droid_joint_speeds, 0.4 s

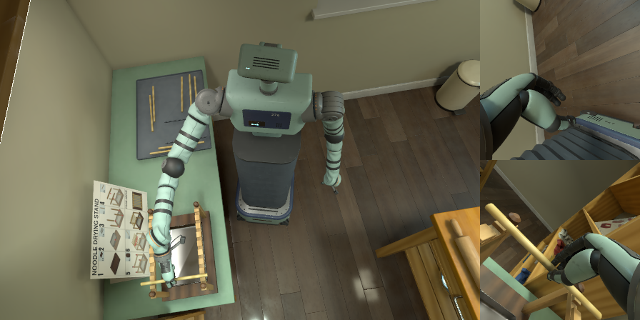R joints 54 35 -19 53 66 -58 4, 700 -300 1064, 25 4 -97, 93 27 26, 7, tips 12 27 105, 18 47 105, 3 46 105. L joints -12 16 -10 46 38 -69 148, 40 354 555, 5 -40 -91, 79 -55 28, 30, tips 13 -18 104, 17 -61 105, 3 -60 105. Torso joints 369. Base. Camera 723 39 2300, -40 -11 -91, -12 99 -6

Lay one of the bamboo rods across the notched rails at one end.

[-0.01, -0.02, 0.00, 0.00, 0.02, 0.02, -0.03, 1.00, 0.000, 0.000, 0.000, 0.000, 0.000, 0.000, 0.000, 0.000, 0.000, 0.00, 0.00, 0.00, 0.00, 0.00, 0.00, 0.00, 0.63, 0.000, 0.000, 0.000, 0.000, 0.000, 0.000, 0.000, 0.000, 0.000, 0.000, 0.000, 0.000, 0.000]
